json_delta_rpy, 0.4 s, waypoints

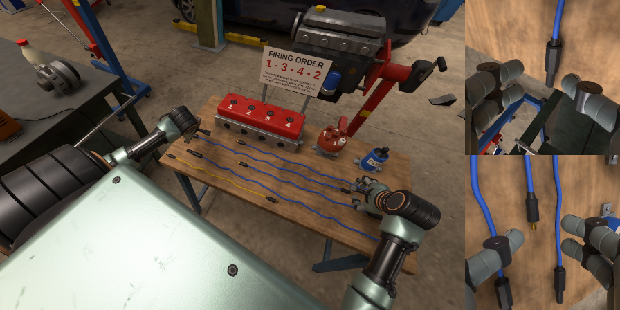R 574 -177 81, 53 17 -83, 82 13 56, 31, tips 0 -25 145, 12 24 147, -12 24 147. L 473 486 82, 42 38 -82, -85 -13 -50, 32, tips 0 25 145, 12 -24 147, -12 -24 147. Base. Camera 112 42 695, 47 31 -83, 55 -83 0

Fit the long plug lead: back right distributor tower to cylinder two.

{"right": {"position": {"x": 3.2, "y": 6.2, "z": -24.8}, "rotation": {"roll": 0.1, "pitch": -0.1, "yaw": 0.0}, "thumb": {"thumb_x": 0.0, "thumb_y": -0.3, "thumb_z": 0.1}, "index": {"index_x": 0.0, "index_y": -0.2, "index_z": 0.0}, "middle": {"middle_x": 0.0, "middle_y": -0.2, "middle_z": 0.0}}, "left": {"position": {"x": 2.3, "y": 6.8, "z": -23.8}, "rotation": {"roll": 0.1, "pitch": -0.1, "yaw": 0.0}, "thumb": {"thumb_x": 0.0, "thumb_y": -0.5, "thumb_z": 0.3}, "index": {"index_x": 0.0, "index_y": -0.3, "index_z": 0.1}, "middle": {"middle_x": 0.0, "middle_y": -0.3, "middle_z": 0.1}}, "base": {"forward": 0.0, "left": 0.2, "turn_left": 0.0}}
